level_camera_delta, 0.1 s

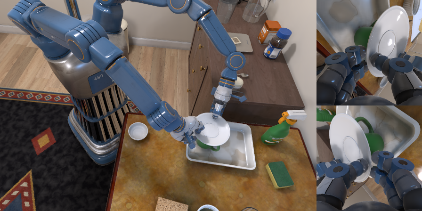R 177 695 376, 63 76 16, -71 65 -27, 2, tips 0 -13 114, 15 13 117, -16 12 117. L 278 696 469, -22 76 -61, -34 -65 -68, 2, tips 0 13 114, 15 -13 118, -16 -11 117. Camera 1568, 5 81 58, 100 -6 0

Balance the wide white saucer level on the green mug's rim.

R500500500500500500512t500493501i500505500m500505500 L500500500500500500514t500507501i500495499m501493499
